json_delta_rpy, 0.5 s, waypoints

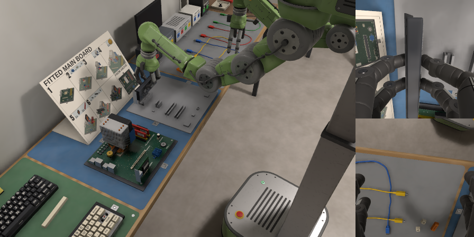R 479 -237 158, 0 0 -100, -34 94 0, 126, tips 18 -74 147, 18 74 147, -18 74 147, -18 -74 147. L 657 197 101, 13 2 -99, -97 -20 -13, 11, tips 18 12 145, 18 -15 146, -18 -15 145, -18 13 145. Base. Camera -148 957 930, 46 -56 -69, -78 -63 -2

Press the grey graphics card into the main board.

{"right": {"position": {"x": -0.7, "y": 0.0, "z": 0.3}, "rotation": {"roll": -0.1, "pitch": 0.0, "yaw": 0.0}}, "left": {"position": {"x": -125.1, "y": 81.2, "z": 61.9}, "rotation": {"roll": 0.3, "pitch": 0.5, "yaw": 0.0}, "grip": 0.00, "thumb": {"thumb_x": -0.3, "thumb_y": -38.5, "thumb_z": -28.5}, "index": {"index_x": 0.0, "index_y": 53.9, "index_z": -48.4}, "middle": {"middle_x": 0.0, "middle_y": 51.8, "middle_z": -45.2}, "ring": {"ring_x": 0.0, "ring_y": -50.5, "ring_z": -44.6}}}
